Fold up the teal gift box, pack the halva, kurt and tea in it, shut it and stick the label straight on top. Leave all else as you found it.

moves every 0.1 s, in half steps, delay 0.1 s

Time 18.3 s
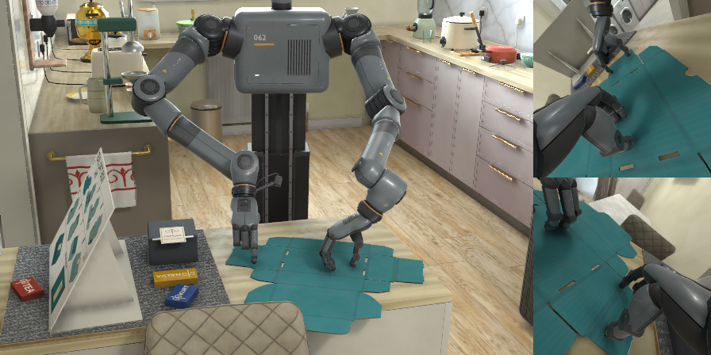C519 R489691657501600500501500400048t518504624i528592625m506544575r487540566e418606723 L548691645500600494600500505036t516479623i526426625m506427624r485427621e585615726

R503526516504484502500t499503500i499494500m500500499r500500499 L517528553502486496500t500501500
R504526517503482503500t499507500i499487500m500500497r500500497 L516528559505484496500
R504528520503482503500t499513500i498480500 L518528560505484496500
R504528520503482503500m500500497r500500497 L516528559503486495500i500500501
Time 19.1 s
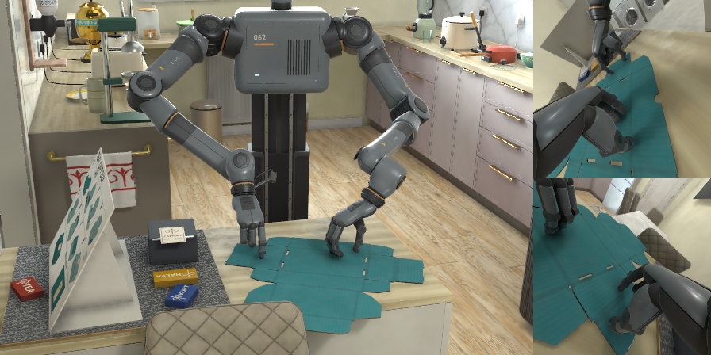C519 R492691660500600500524500403031t516517624i527584625m506544569r487540561e416603724 L552691664500600493596502528040t516480623i527419625m506427625r485427621e606625752

R512528521504484502500t501489500i501503500r500501498 L517528556505486493500t501498500i500503499
R511528520504490502500i500502500m500500499r500501500 L513528541505492493500t501491499i500506499m500502499
R507526515t501488500i500502500m500500502r500501502 Lt502484497i499509499m500504499
R503516510m500500503r500500503 Lt503484497i499511499m500505499
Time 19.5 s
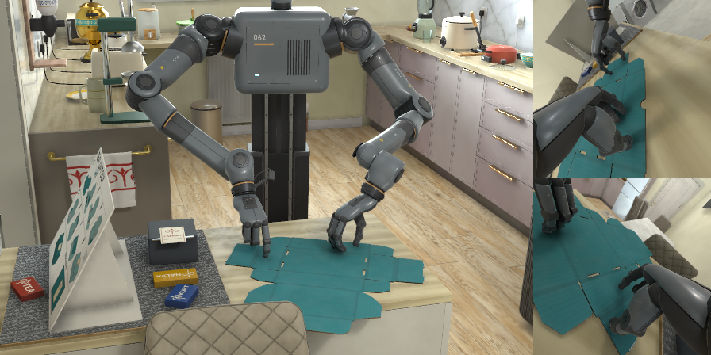C519 R493691662500600500530500405036t515513623i527588625m506544567r487541560e415603724 L553691671501600493594501535032t516473622i527420624m506429624r485427621e610626759

R502502509i500501500m500500504r500499503e497490497 Lt502490498m500503499
R501482504e492478493 L509526511t499513502i499507500m500496500
R502464499t500497500i500500501m500500505r500499505e489472493 Li499508501m500495501
R504470499i500501500r500500504 Li499508501
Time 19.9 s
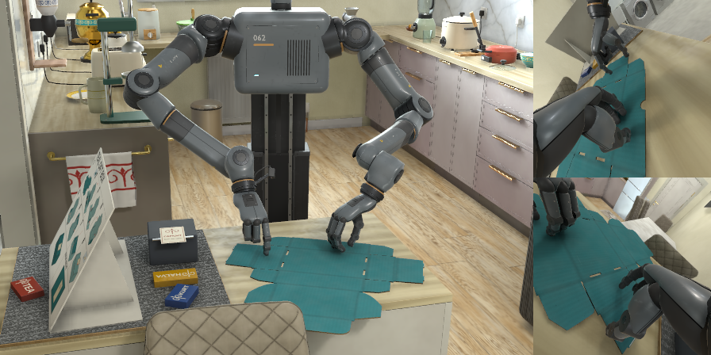C519 R493686663500600501531501405047t516504623i527590625m506544573r487540565e414599723 L553691670500600494594502535034t517475623i526422625m506427624r485427621e610627759

R503488497 Lt500509501i499509500
Li499511500
Lt500502501i499512499
Li499513499
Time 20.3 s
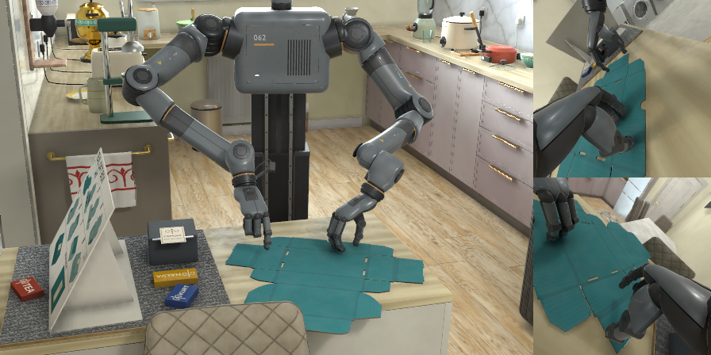C519 R493685663499600501531502405048t516502623i528590625m506544575r487540567e413598723 L553691670500600494594502535039t517480624i526423626m506427625r485427621e610626759

Li499513498
Li499513498
R505504496 Li499514498
Lt501500500
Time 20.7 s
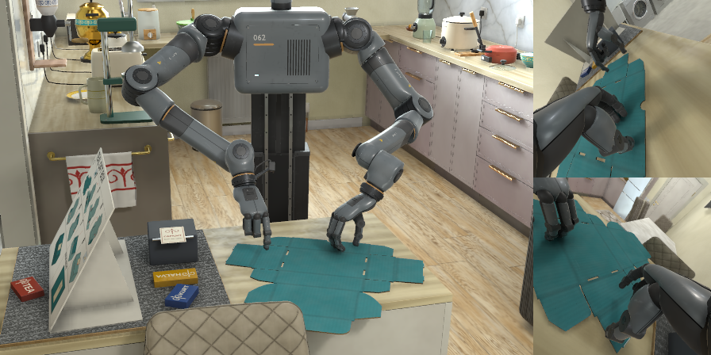C519 R493685663499600501531502405048t516502623i528590625m506544575r487540567e414598723 L552691671501600494594501535037t516480624i526426625m506427625r485427621e610626759

Li499512498
Li499512498
Lt502499500
R510500512498506501500t501504497i500494493
R523496541495520504500t501509489i499488485
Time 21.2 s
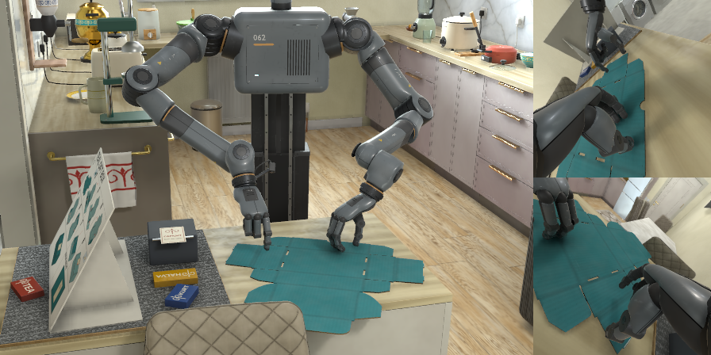C519 R494685665499600501529501404046t516503623i527588624m506544575r487540567e414599723 L553691671502600494594500535035t516480624i526430624m506427625r485427621e610626759

R533492560495530507500t501512485i499489485 Li499507499
R536490566493532508500t500509493i500497499e527536501 Lt503499500i499506499
R537490565493532508500t500511497i499491499m500500498r500500498e533536499 Li500505499
R536492564493532508500t500501497i500499498m500500501r500499500e541542500 Li500504499
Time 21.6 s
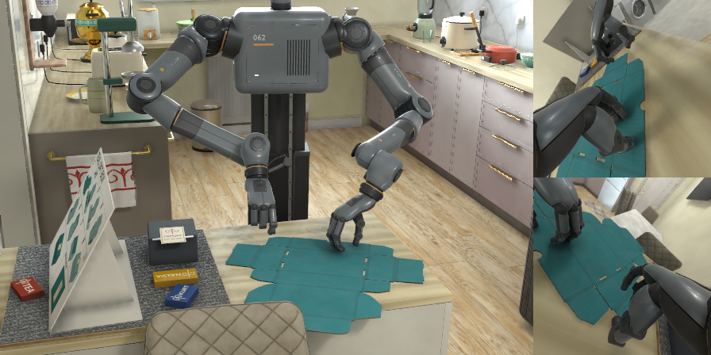C519 R501683679494600497506497400028t517517612i527577615m506544574r487540566e419607724 L553691671502600494594500534035t516480623i526430624m506427625r485427621e610626759

R534490565493532508500t501504499i500495497m500500499r500500499e548548502
R534490565493532508500t501511497i499490496m500500497r500500498e553550506 Lt503500500i500504500
R542496561493532508500t500498498i500502498m500500501r500500501e566552509 Li500504500
R551506557495532507500m500500502e580554513 Li500503500
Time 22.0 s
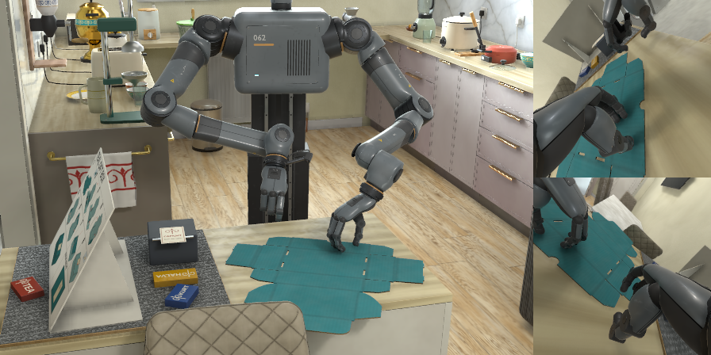C519 R508681693488599493482491402015t518524609i526568609m506544573r487540565e430618725 L553691671502600494594500534035t517479623i526429624m506427625r485427621e610626759

R562516548497532505500t499491499i501509500r500500502e592554518 Lt503500500
R574528538500532503500e606550523 Li500502501
R566528524501524502500 Lt503501501i500502501
R533514509500512500500 Lt502501501i500501501
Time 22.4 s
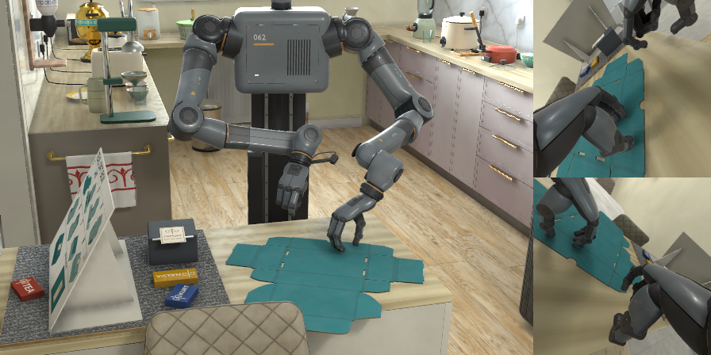C519 R521685702485599495462489408028t517516608i527577609m506544575r487540567e451628730 L553691671502600494594501534035t518479623i526429624m506427625r485427621e610626759

hold
Li500501500
Lt500502500
Lt500502500
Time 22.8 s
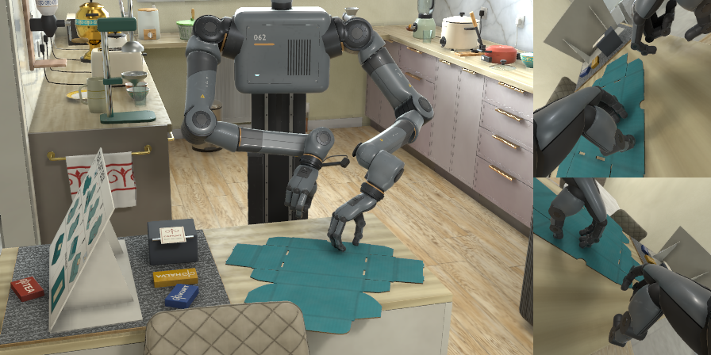C519 R522686703485599495459489410029t517516608i527577609m506544575r487540567e452629730 L553691671502600494594500535034t519479624i526429625m506427625r485427621e610626759

R505502496 Lt499502500i500500501
R503504495 Li500499501
hold
Lt498503501
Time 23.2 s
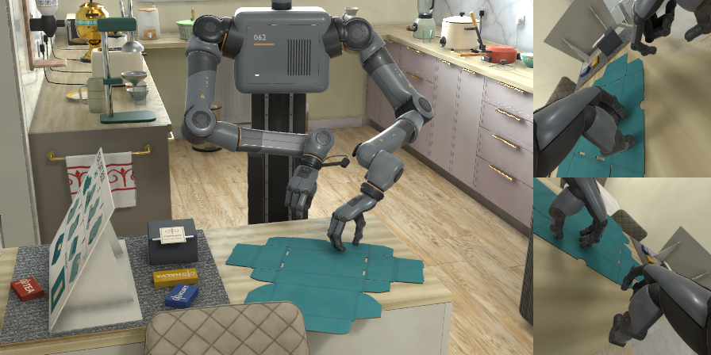C519 R523686703485599495459489409029t517516608i527577609m506544575r487540567e452629730 L553691671501600494594501535034t518479623i526429625m506427625r485427621e610626759

Li500498501
hold
R501500494503498500500t500497502i500503502 L510526510t498504500
R488494482506494498500t500492509i501508510 L516514510t497504500i500497500
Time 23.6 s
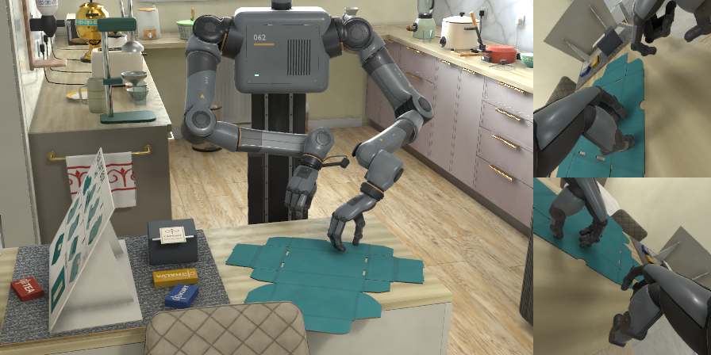C519 R522686702485599496460491409031t517514609i527579610m506544575r487540567e451628730 L553691671502600494594500535037t517480624i526427625m506427625r485427621e610626759

R474488467508488494500t500489514i501510515 L520500512
R466484461509486492500t500490513 L515476506503498497500t499500500
R464480462511486491500t500494507i500503506 L511454494503492497500t501498500i500502500
R467480465511486491500i500502502e442468485 L515460477503480497500i500502500
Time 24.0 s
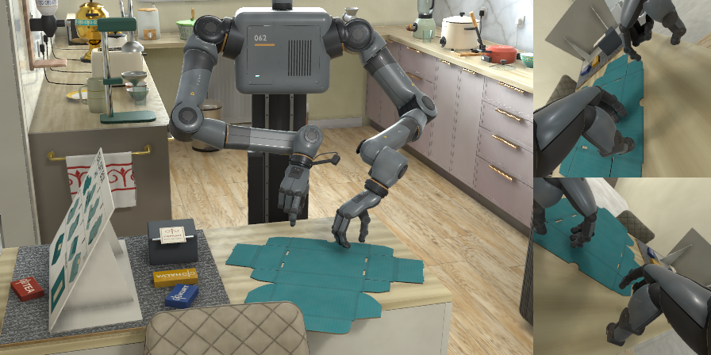C519 R515682694491600503470500405047t517503623i527588625m506544575r487540567e440624727 L557685670503600497592498539038t516481624i526426625m506427625r485427621e613624760

R467482465511486491500e444466488 L521478462503470497500
R467484462509486492500t500499500e447468494 L528492455504466499500
R466484461509486492500e449468497 L528498452504466499500
R467484462511486491500e450468499 L526500453504466499500
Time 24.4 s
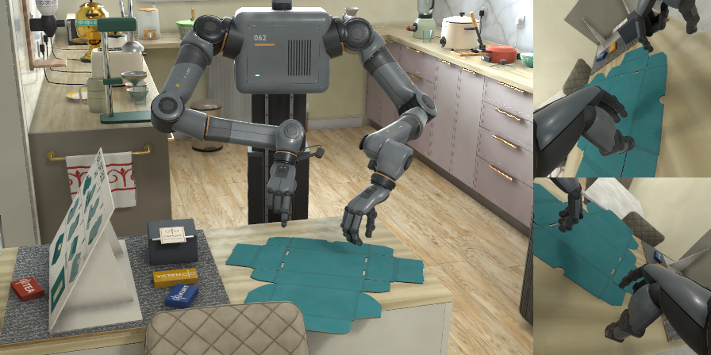C519 R509679687496600509479508403048t517502624i528590625m506544575r487540567e428617725 L562683662504600501581496559037t517480624i526427625m506427625r485427621e611624757

R467484462508486491500e454468501 L526496453503464497500
R467488460507490492500e464472500 L528498455503464497500
R472494456506492495500e476476499 L525498454503466497500
R474500452505494496500e486480496 L528498455504466499500
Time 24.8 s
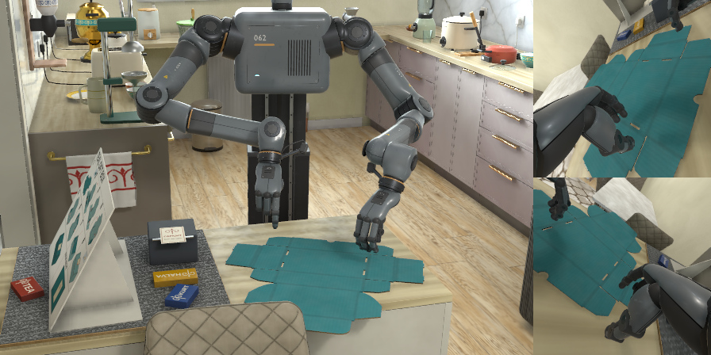C519 R502676678501599514488514402049t517502624i528590625m506544575r487540567e420610725 L568682652505600506562492578037t517480624i526427625m506427625r485427621e607625751

R477506449 L528498452504466499500
R479508448 L529498453503466497500
R480508449500498500500 L528498455503466497500
R478510451 L526498456503464497500
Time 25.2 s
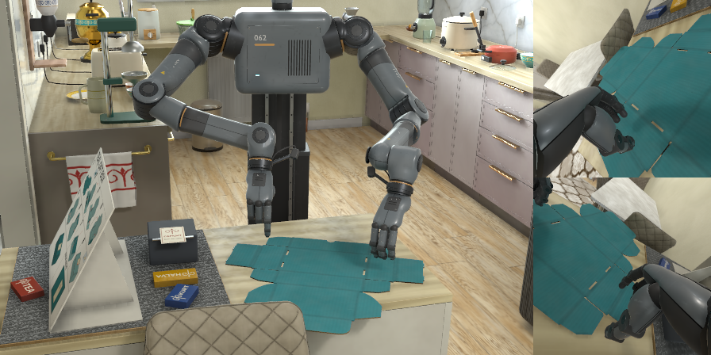C519 R497678665501599516490516402049t517502624i528590625m506544575r487540567e419608724 L575682640504599511536488592037t517480624i526427625m506427625r485427621e602624745

R477510446500500500500 L525498454503464497500
R473514432 L526500453504466499500
R469520420e519492482 L528504455504468499500
R477532436e521498485 L521518465502474499500
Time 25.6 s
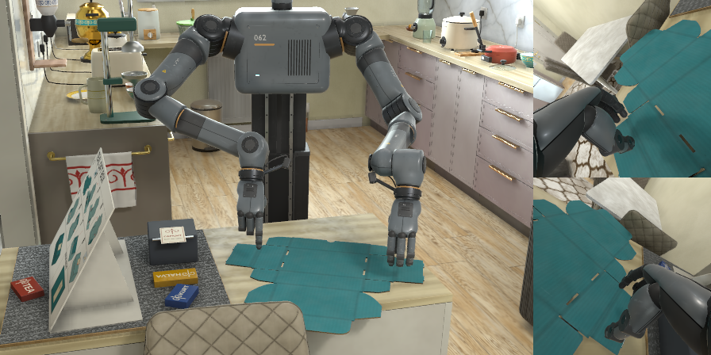C519 R490681650501599516490516402049t517502624i528590625m506544575r487540567e422606721 L581682630501599515511485598037t517480624i526427625m506427625r485427621e595621736

R488540463e521510494 L514532476500482497500
R493546488e518518501 L507540489500490497500
R499542498e514518504 L502540499
R500526503 L500526500
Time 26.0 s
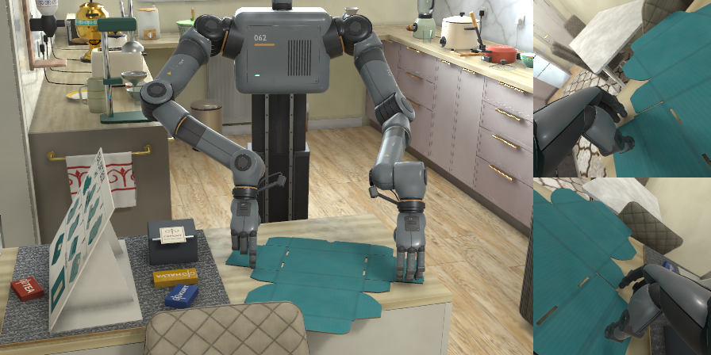C519 R489689646502599515490515402048t517502624i527588625m506544575r487540567e426609721 L582691628501599516505484599037t517480624i526427625m506427625r485427621e589619731

Ri500502500 L500508500
Ri500502500
L500504497
R500514503
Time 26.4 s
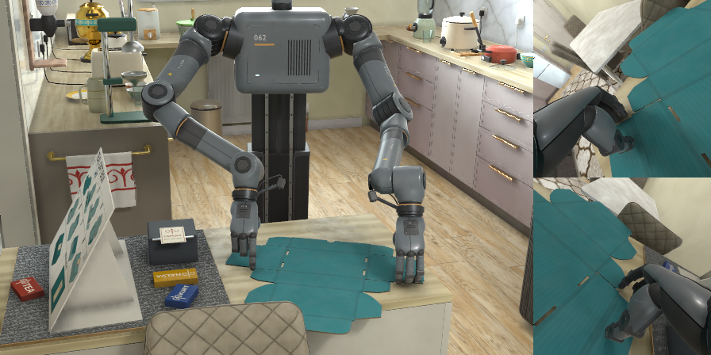C519 R489689647502599513490514401048t517502624i527589625m506544575r487540567e426609721 L582691628501599515505485599036t517480624i526428625m506427625r485427621e589620731

Li500499500
R499512508i500503500 L503504503
R497512515 L502504512
R498510520506498501500 L506504526501498502500
R505510519506492501500 L511504542501492502500
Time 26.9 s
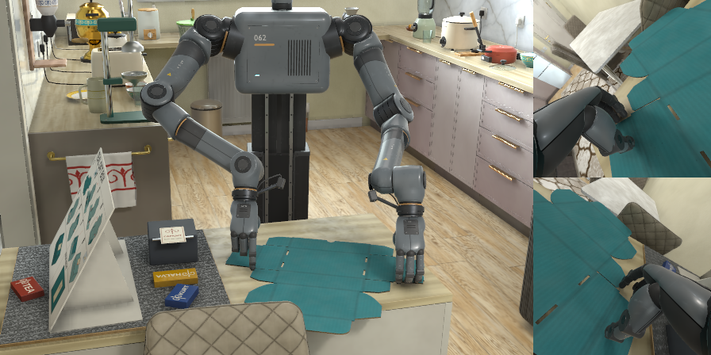C519 R489689648502599513490514401050t517502624i528593625m506544575r487540567e424610722 L582691630501599515505485599037t517480624i526426625m506426625r485427621e591622735

R509510518504488502500i500497500 L514504553500488500500
R512510521504486502500i499495500 L517504556502486499500
R511510520506486501500i499493501 L515504557503486500500m500502500e531518555
R510510515506486501500i499492501 L514504556501486502500
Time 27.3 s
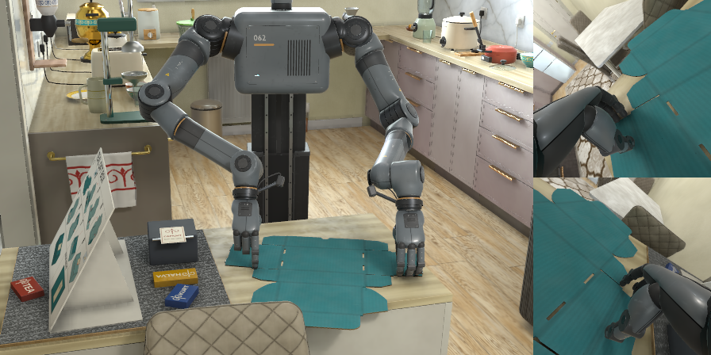C519 R490689651500599514499514401051t517502624i528596624m506544575r487540567e423609722 L584691642499599515495485599037t517480624i526426625m506426625r485427621e598628747

R508510514506488501500i499491501 L511504542500490500500
L506504521502494499500
Ri499492501 L504504505503498500500
R503508507i499492501
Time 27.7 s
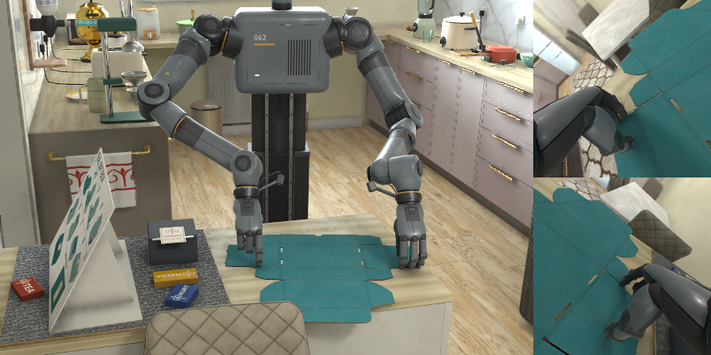C519 R491689652499599514504514401050t517502624i528593624m506544575r487540567e423609722 L586691648499599515490485598037t517480624i526427625m506427625r485427621e601629753

Ri499491501 Lm500501500
R502502506503498500500 L501502502
R503492500500500500500i499491501
R492488486501498502500i499492500
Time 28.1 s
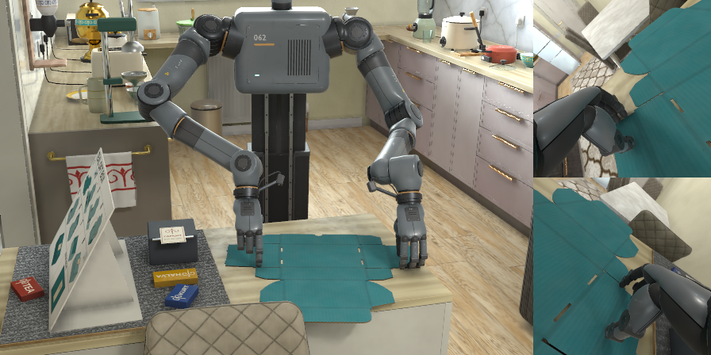C519 R491689652500599514504514401047t517502624i527587625m506544575r487540567e423609722 L586691648498599515490485598036t517480624i526427625m506428624r485427621e601629753

R469492471503492500500i500499500
R465504472504490499500i500505500 Lm500499500
R482518487i501506500
R496520498
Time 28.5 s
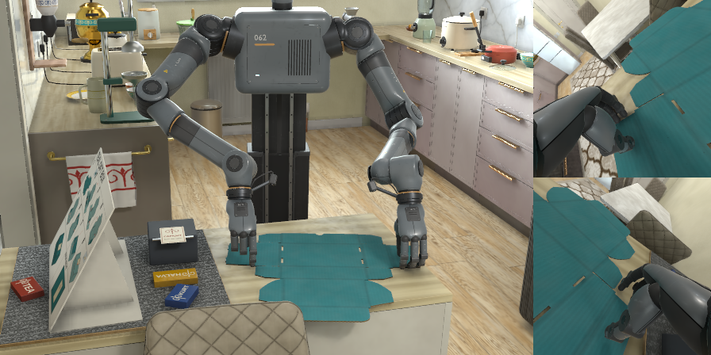C519 R486690647499599516509516402048t517502624i527588625m506544575r487540567e422607722 L586691648499599515490485598036t517480624i526427625m506427624r485427621e601629753

Ri500503499
hold
Ri500504500
hold
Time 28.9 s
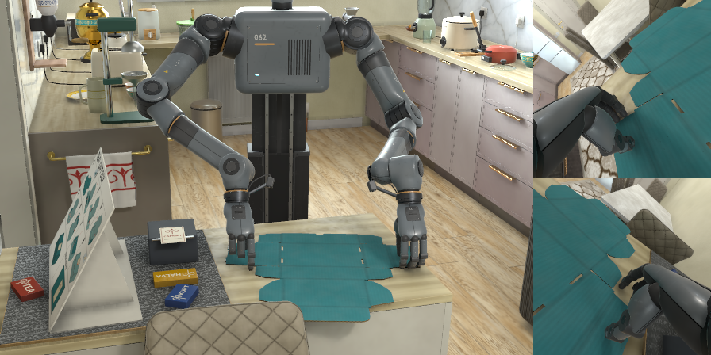C519 R486690647499599515509515401048t517502624i527588625m506544575r487540567e422607722 L586691648498599515490485598037t517480624i526427625m506427624r485427621e601629753

R506510508
R518508516i500505500e506500495
R526508523503498500500i500505500 L504502512500496500500
R524508524503492500500 L512504537500492500500
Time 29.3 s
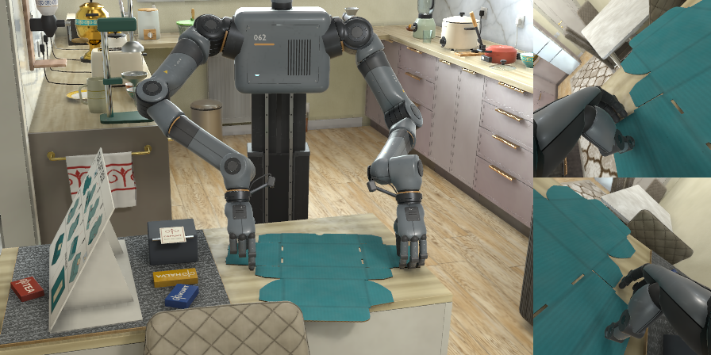C519 R488690649499599514509514401050t517502624i528592625m506544575r487540567e422607722 L586691649498599515490485598037t517480624i526427625m506427624r485427621e601630754

R524508527504488502500 L517504556500490500500
R523508528504486502500i500498500 L517504563501488502500
R524508530503486500500i499496500 L517504563503488500500
R523508525503486500500i499494500 L517504563503488500500
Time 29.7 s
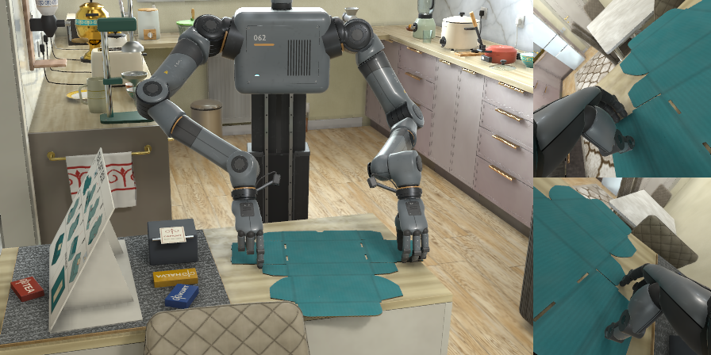C519 R493690654497599514517514402051t517502624i528595625m506544575r487540567e422608722 L590691662497599515481485597037t517480624i526427625m506426624r485427621e605632766

R522508524503486500500i499494500 L515504563500486500500
R524506527504486499500i499494500 L515504563500486500500m500501501
R519506523506488501500i499495500 L512504550503490500500m500502501
R511506514i499495501 L506504526
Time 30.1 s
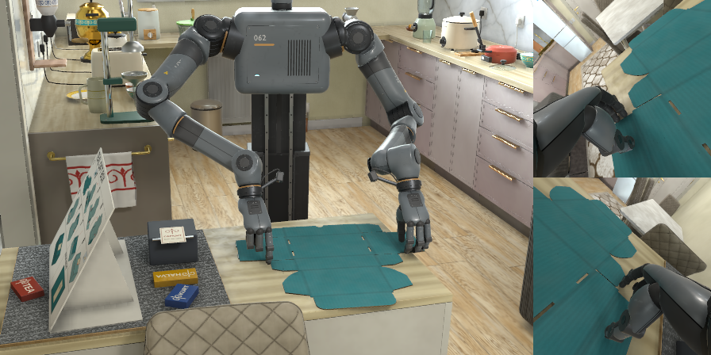C519 R496690657497599514525514404049t517502624i528591624m506544575r487540567e422608722 L592691673496599514473486595037t517480624i526427625m506425625r485427621e607634779

hold
Lm500502500
hold
R500500500t500503496i500494492 L502496499
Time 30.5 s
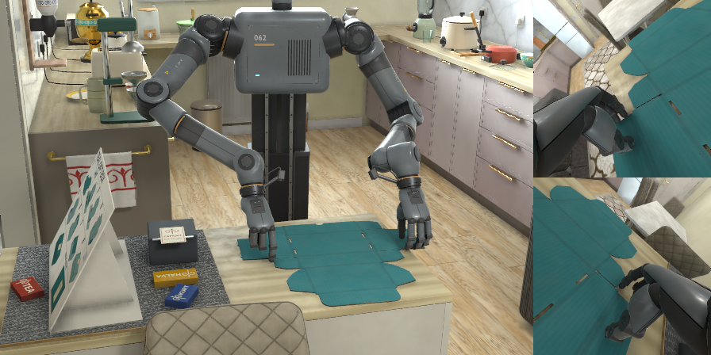C519 R497690658496599514527515405048t517502624i527589625m506544575r487540567e422608722 L593691675496599515472485595036t517480624i526427625m506427625r485427621e607634779

R498488491t500509490i499489485 L502484496
R500470490500502500500t500512485i499491485 L497464493500504500500m500500499
R502460506498504501500t500510494i500500501m500500499 L486446496498514501500e522484495
R504458517497506503500t501513497i500492500m500500497r500500498 L477448500497522500500m500499500
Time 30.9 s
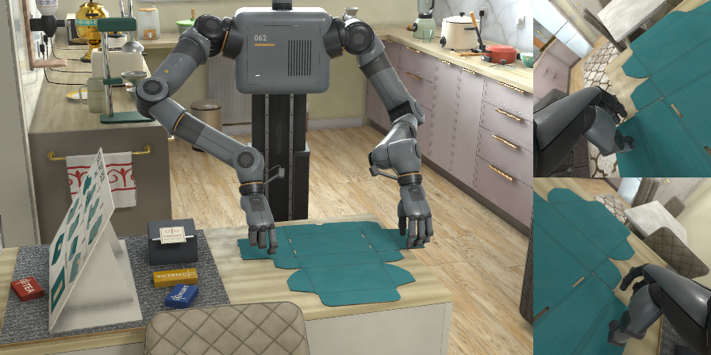C519 R497685657496599515525515404031t517514611i527578612m506544575r487540567e421605721 L592684674496599515477485596036t517480624i526427625m506428624r485427621e610632779

R505456519497506503500t500501496i500499497m500500499r500501500e489484499 L473470501497530500500m500499500
R509468527497510503500t501502499i500495497r500500499e491490502 L470490501496534501500
R512488537493514503500t501510496i500490496m500500498r500500498e498508507 L469498499496536501500
R515500544493516503500t500498499i500501498m500500501r500500501 L469502499497536500500
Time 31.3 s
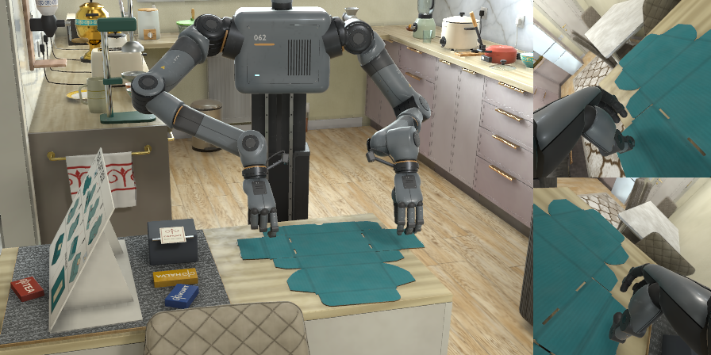C519 R498678662495599512519512403025t518518610i526575611m506544574r487541566e419604722 L586680674499599512497488599036t517480624i526427625m506427624r485427621e613629779

R516502549493516503500t500503501i500495495m500500499r500500499 L467502501496534501500
R515500547493516503500t499492498i501508499m500500502r500500502 L467502501497534503500
R515502547493516503500 L468502502498536501500
R516504546491516505500t500495498 L468504502497536500500
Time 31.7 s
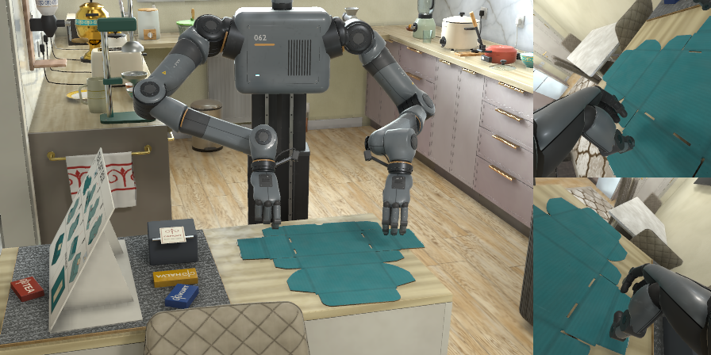C519 R502678673493600506505506400025t517518608i527574608m506544574r487540566e420610725 L578680674502599510528490595036t517480624i526427625m506427624r485427621e616626777

R518504547491516505500 L469504499496534501500
R516502546493516503500t500499500e521522504 L469504499496534501500
R515504547493516503500 L469502499496534501500
R514502546493516503500 L467502501497534503500
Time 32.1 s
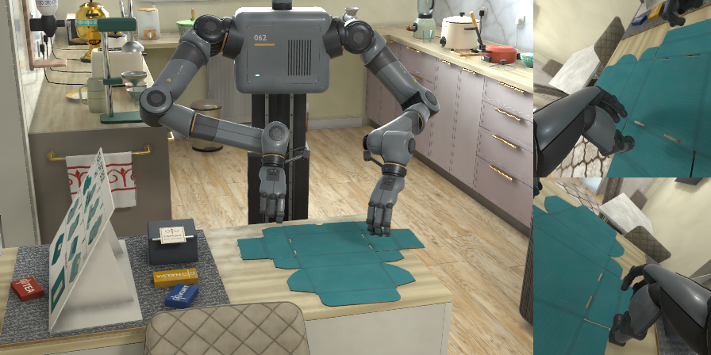C519 R505679682491600501494500400028t517516608i527576609m506544575r487540567e425616727 L572681674504600506550493587036t517480624i526427625m506427624r485427621e618624773

R515502547493516503500 L468502502496536501500
R518504545494518505500 L468502502497536500500
R524508542494518505500 L469502499497534500500
R527510540494516505500e545526508 L470504501496534501500
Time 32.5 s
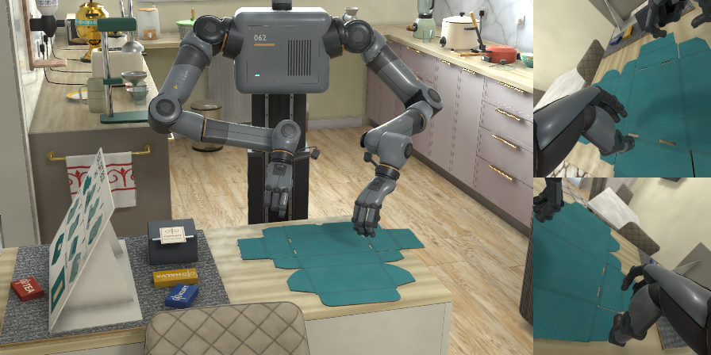C519 R510680693488599496479493402028t517516608i527577609m506544575r487540567e432623729 L564682674505600502573495568036t517480624i526427625m506427624r485427621e619621768

R526508538494516502500e545524508 L470506501496536501500
R529512533496518501500 L467508501498536501500
R537518527498518501500 L467512501498534501500
R545520520500518503500 L472520500497530500500
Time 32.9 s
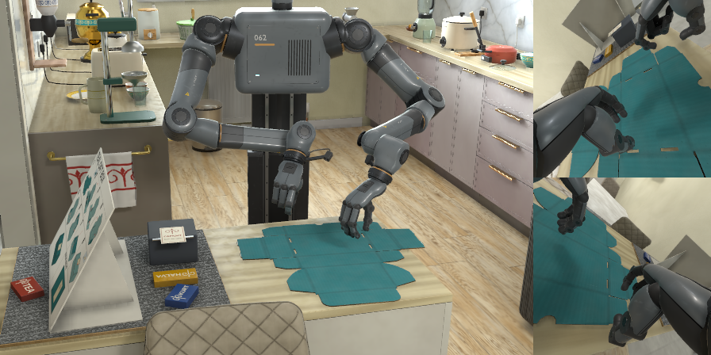C519 R517683701486599494467490406028t517516608i527577609m506544575r487540567e443629732 L557684675504600498589498545036t517480624i526427625m506427624r485427621e618620762

R546520519500518500500 L478532502497524500500
R535514515500514500500 L487538500498516501500
R516506507 L496544501
L498534501
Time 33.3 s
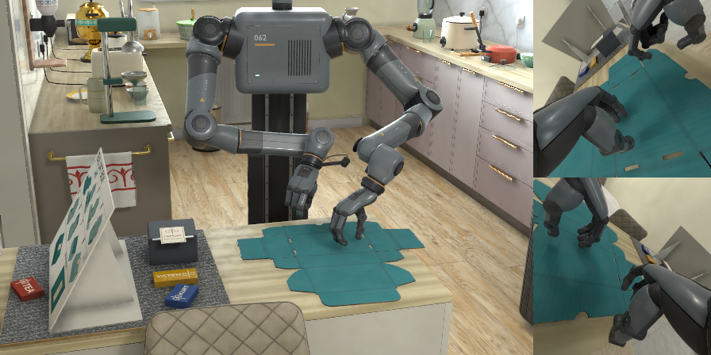C519 R524686704484599496457489410028t517516608i527577609m506544575r487540567e453632735 L554690674503600496594498534036t517480624i526427625m506427624r485427621e615622759

L503524503
hold
Li500497501
Li500496501
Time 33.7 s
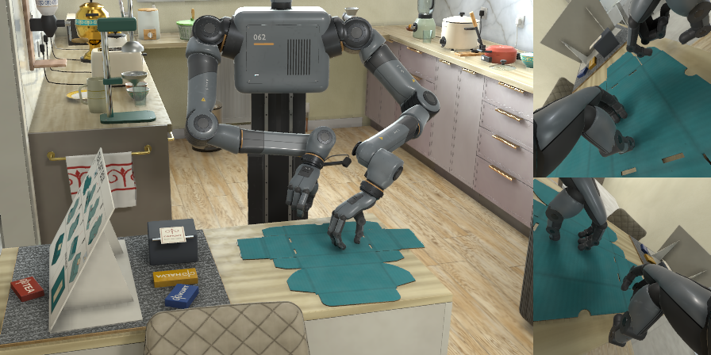C519 R524686704484599496458489410028t517516608i527577609m506544575r487540567e453632735 L553691674503600495594499534036t516481624i526430624m506427624r485427621e614622759

Lt501498499i500495501
hold
R499500496 Li500495502
Lt501497500i501494502
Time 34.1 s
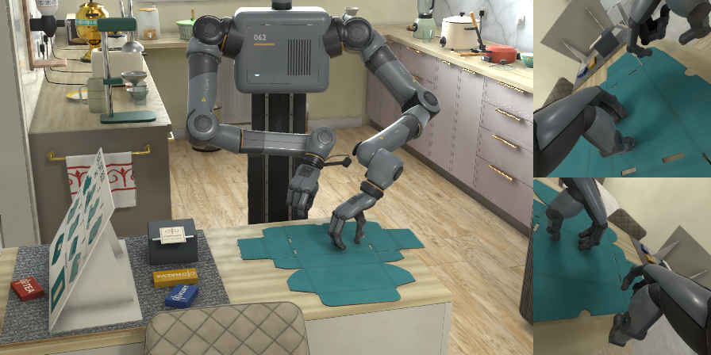C519 R524686704484599496458489410028t517516608i527577609m506544575r487540567e453632735 L553691674502600495594500534036t516481623i526429624m506427624r485427621e614622759

hold
L505524503502500496500i501492502
hold
R501504494 L503524503i501491502
R501516494
